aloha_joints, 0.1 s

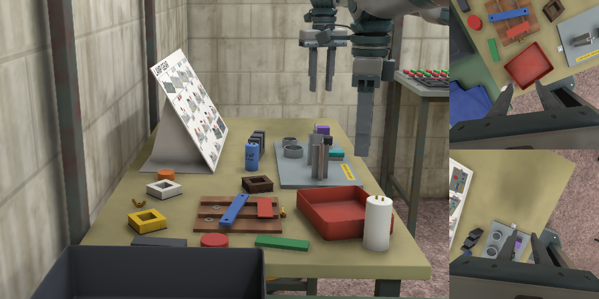R joints 99 70 -96 135 -86 89 -40, 423 -341 167, 0 0 -100, -97 -26 0, 38. L joints 110 57 -110 137 -85 80 -117, 425 262 169, 0 0 -100, -26 -97 0, 61. Torso joints 738. Base. Camera 646 1239 454, 4 -96 -29, -100 -4 0
[1.922, 0.989, -1.914, 2.390, -1.479, 1.403, -2.043, 0.47, 1.734, 1.221, -1.681, 2.354, -1.504, 1.558, -0.699, 0.29, 0.738, 0.000, 0.000, 0.000]

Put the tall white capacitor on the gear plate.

[1.917, 1.154, -1.963, 2.408, -1.538, 1.423, -2.179, 0.47, 1.734, 1.221, -1.682, 2.353, -1.504, 1.558, -0.699, 0.29, 0.738, 0.000, 0.000, 0.000]
